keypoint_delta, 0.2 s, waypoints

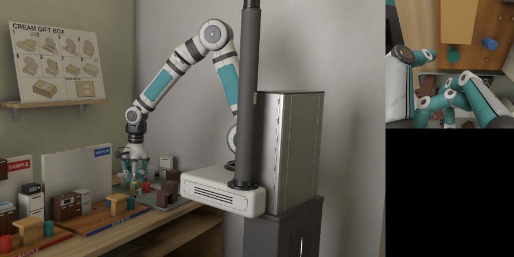R -205 411 1459, -1 100 2, -9 -2 100, 70, tips 0 -47 147, -14 4 121, 24 34 147, -24 33 147, 20 7 92. Base. Camera 534, 0 14 99, 100 -3 0

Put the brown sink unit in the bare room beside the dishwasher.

R517498517472499499531499504t500500500i498501498m500501500r500500501l500500501 B500500500
